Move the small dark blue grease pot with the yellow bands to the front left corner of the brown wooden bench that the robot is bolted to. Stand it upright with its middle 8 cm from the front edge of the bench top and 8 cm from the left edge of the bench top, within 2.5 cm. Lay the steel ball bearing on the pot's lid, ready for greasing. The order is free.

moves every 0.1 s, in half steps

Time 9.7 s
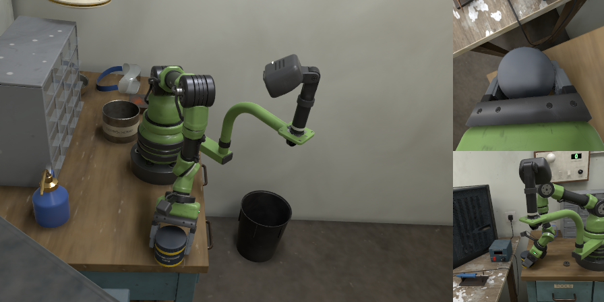C535 R497689413492581442401500513069

R500484507
R501468517
R504464543
R508474564
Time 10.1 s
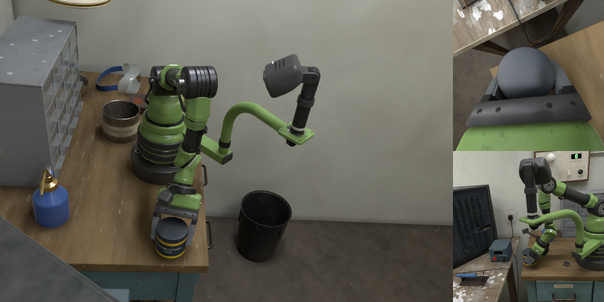C535 R497684418492581442401500513069

R509498566
R505516553
R503526533
R501526517
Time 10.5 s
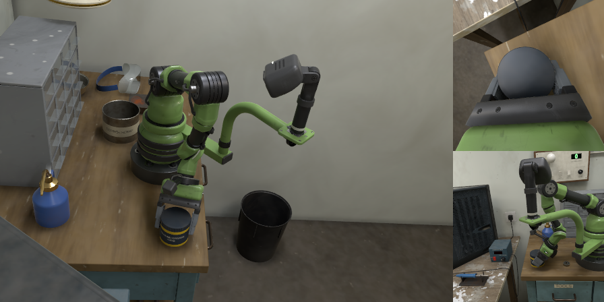C535 R498686426492581442401500513069

R502518508
R501512503
hold
R500502500
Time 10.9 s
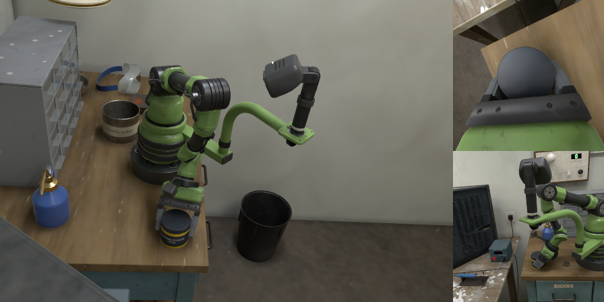C535 R498689427492581442401500512069

hold
hold
R500500500500500500525
hold
hold
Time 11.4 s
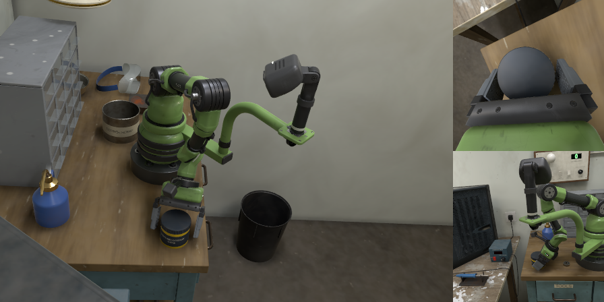C535 R498689427492581442401500513094

hold
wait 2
R496470491501500498500
R494440482504500493500
R492420479512498484500
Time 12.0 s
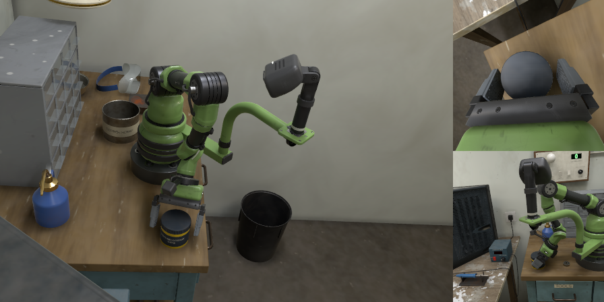C535 R498684426493581442401501513094

R493424484521496473500
R492436502529494468500
R492448521530494469500
R493460538533492473500
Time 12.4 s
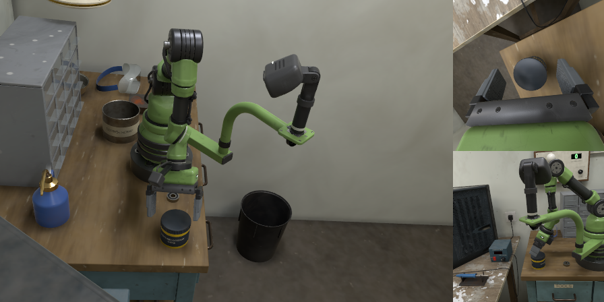C535 R497672425509589455402516511094

R493470545532492478500
R494478548529492483500
R494486548529494487460
R497492547527494491460
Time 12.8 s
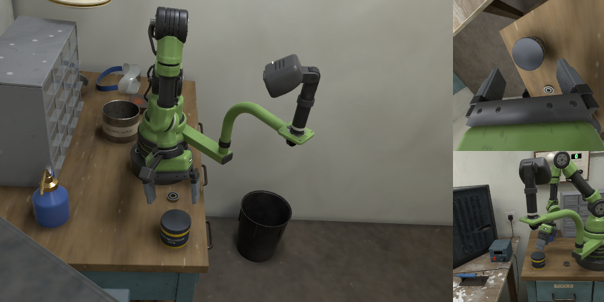C535 R496668433522594472404526511094

R497496547528494493460
R498500553529494494500
R498504557534494498500
R499512563539494501460
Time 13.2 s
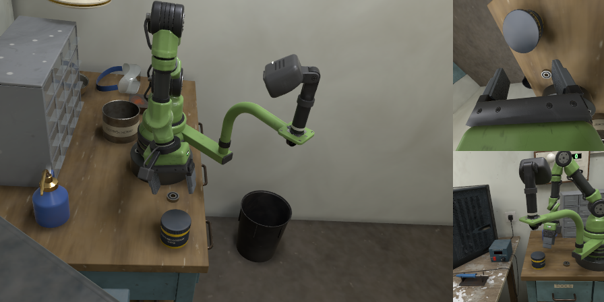C535 R495667442526596490405527513067

R497518566542496504479
R495526565544498508500
R495532562545500514500
R496538556546502517500
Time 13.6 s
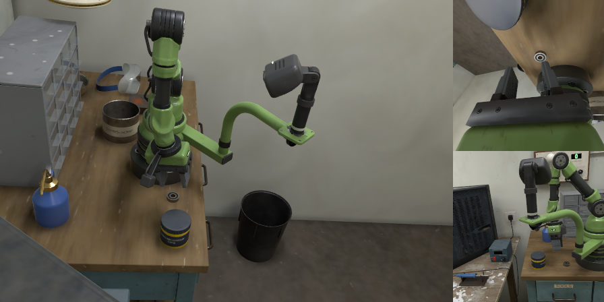C535 R494671453522596515403519517046

R496542549542504519500
R497544543536504517500
R498542534527504517500
R500528523517502510500
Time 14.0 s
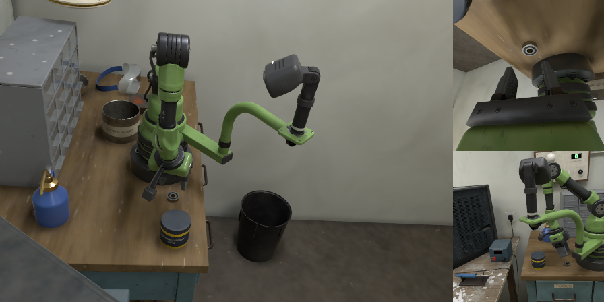C535 R494679461512592536402505522046

hold
hold
hold
R501526506502502501500
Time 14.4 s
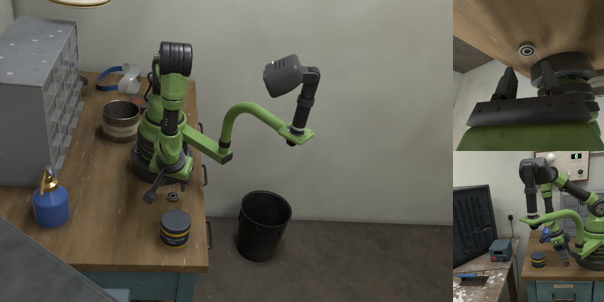C535 R494680462510591539402502522046

R502550513503502502500
R501558517
R501546514
R501530510502500501500
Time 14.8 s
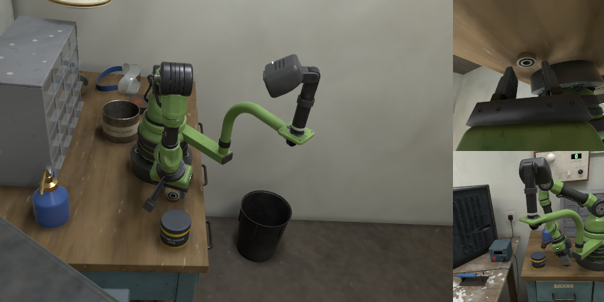C535 R494689464510591541403500523046

R501520506
hold
R500504500
hold
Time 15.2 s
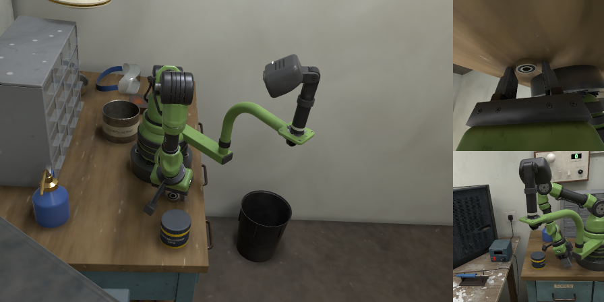C535 R494691465510590541403500523046

R500500500500500500460
R500500500500500500460
R500500500500500500464
hold
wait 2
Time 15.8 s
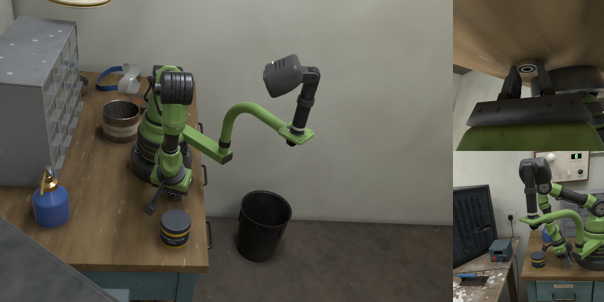C535 R494691465510590541403500523031

R496480495
R487458490498502499500
R469436474498506499500
R451430458500510500500
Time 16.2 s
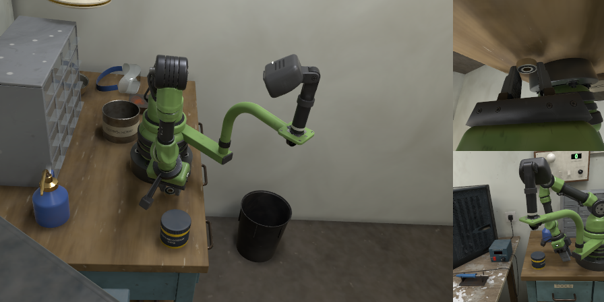C535 R492684462512591540403501525031

R436430435502512501500
R434438420501512503500
R454448404501510503500
R483460394501508503500
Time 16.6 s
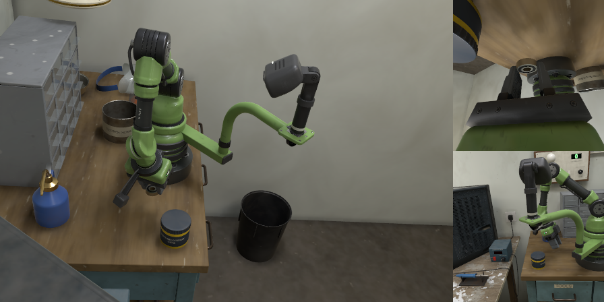C535 R482673448514591540405501532031

R529476396
R564492408
R581508430
R579516452
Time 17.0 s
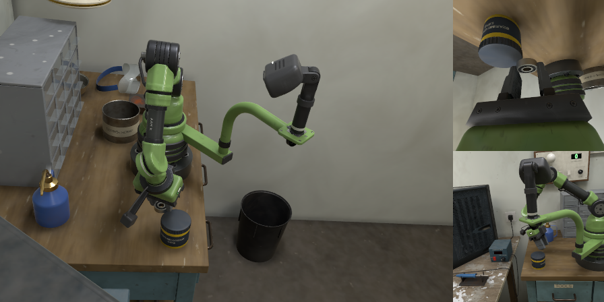C535 R492672433513591540405499533031

R563518470
R544518485
R526514492
R514512497
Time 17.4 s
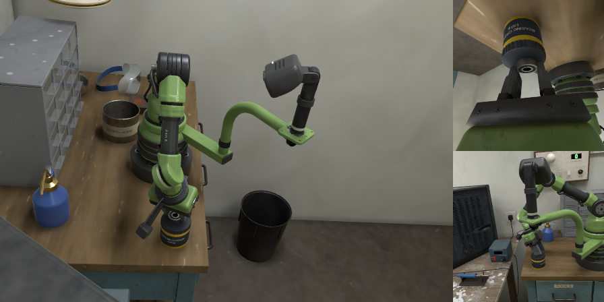C535 R499675430514591540406500533031

hold
hold
hold
hold
R500500500500500500515
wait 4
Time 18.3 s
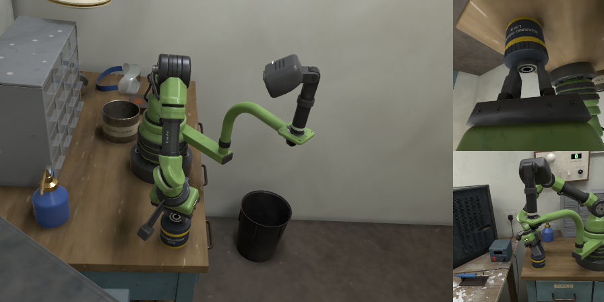C535 R499676430514591540406500533031

hold
hold
hold
R499488497500500500540
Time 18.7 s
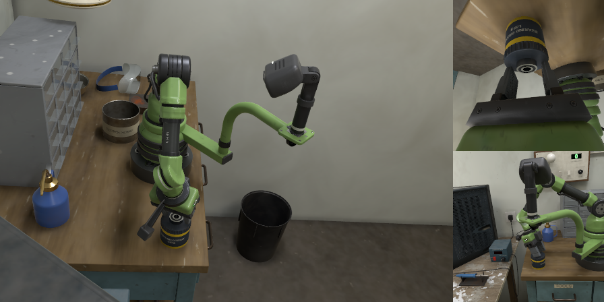C535 R499676430514591540406500533056

R499464494500500500540
R494432487500500500528
R490406478
R488396469
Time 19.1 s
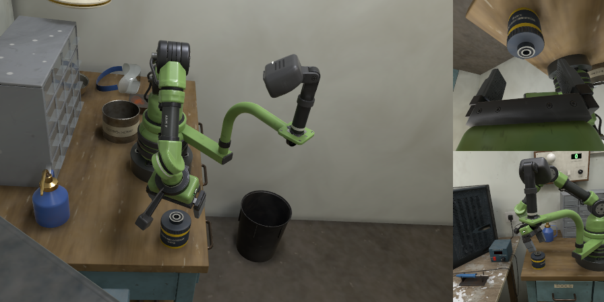C535 R498664428514591540406500533094

R489402468
R490426475
R495458485
hold
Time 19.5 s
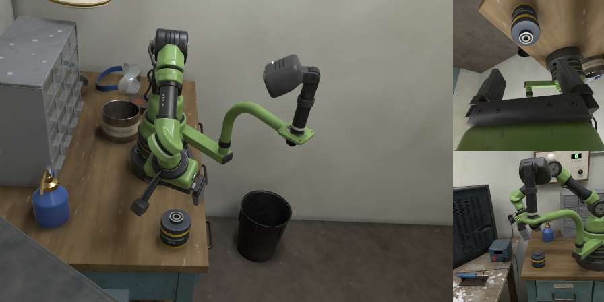C535 R497652423514591540406500533094

hold
hold
hold
hold
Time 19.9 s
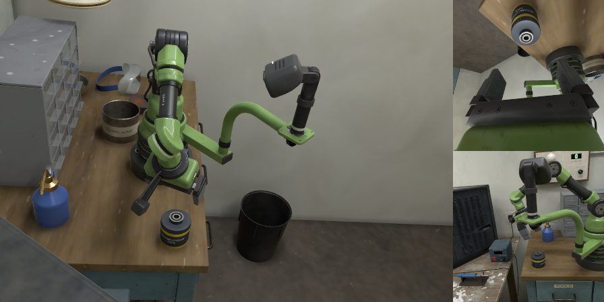C535 R497652423514591540406500533094

hold
hold
hold
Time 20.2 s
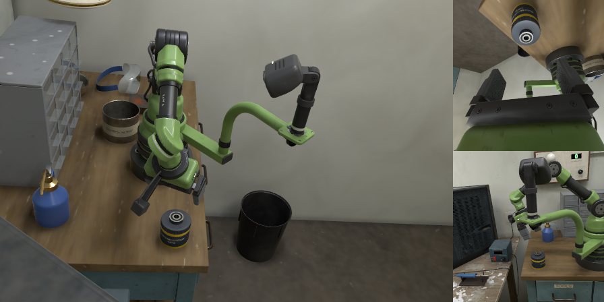C535 R497652423514591540406500533094

hold
hold
hold
hold
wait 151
done
